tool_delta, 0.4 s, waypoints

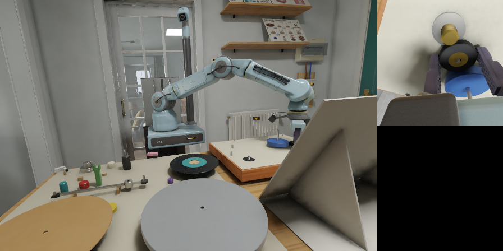R 425 216 680, -1 100 -1, -46 -1 -89, 47. Base. Camera 287, -1 19 98, 100 5 0

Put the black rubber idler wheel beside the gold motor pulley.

R500500501500500500515
